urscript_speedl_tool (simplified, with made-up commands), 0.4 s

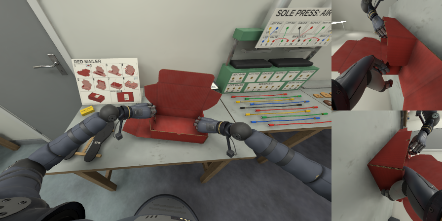R 201 519 380, 5 71 70, -100 0 7, 9, tips 13 31 125, 19 55 124, 4 54 124, -13 54 121, -27 54 109. L -94 462 425, 16 69 71, -99 15 8, 24, tips 15 -27 124, 21 -66 125, 4 -67 125, -12 -67 121, -28 -68 110. Base. Head 6 46. Camera 545, 0 72 70, 100 0 0

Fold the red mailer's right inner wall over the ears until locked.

right: speedl(in_tool([0.000, 0.000, 0.000, 0.00, 0.00, 0.00]), a=5)
right: rq_move(239)
right: set_thumb([0.000, 0.000, 0.000])
right: set_index([0.000, 0.000, 0.000])
right: set_middle([0.000, 0.000, 0.000])
right: set_ring([0.000, 0.000, 0.000])
right: set_little([0.000, 0.000, 0.000])
left: speedl(in_tool([0.068, -0.078, 0.026, -0.01, -0.03, 0.01]), a=5)
left: rq_move(193)
left: set_thumb([0.000, 0.007, 0.001])
left: set_index([0.000, -0.001, 0.002])
left: set_middle([0.000, 0.003, -0.001])
left: set_ring([0.000, 0.000, 0.000])
left: set_little([0.000, 0.000, 0.000])
set_base([0.000, 0.000, 0.000])
set_head([0.00, 0.00])
